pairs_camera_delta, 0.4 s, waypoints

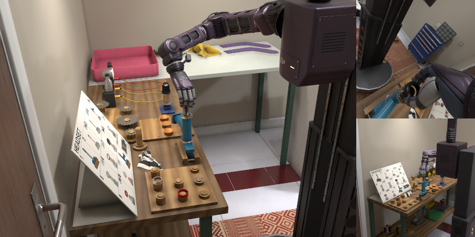R 32 -58 1276, 4 89 46, 50 39 -78, 36, tips 13 15 104, 18 62 105, 3 64 105, -11 58 102, -23 59 92. Base. Camera 1557, -4 -89 -46

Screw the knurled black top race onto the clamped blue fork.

position x=-1 y=+3 z=-1 rotation rx=+0.0 ry=+0.0 rz=+0.0 grip=-15 thumb thumb_x=+0 thumb_y=+17 thumb_z=-4 index index_x=-1 index_y=-9 index_z=-2 middle middle_x=+0 middle_y=-7 middle_z=-2 ring ring_x=+0 ring_y=+0 ring_z=+0 little little_x=+0 little_y=+0 little_z=+0
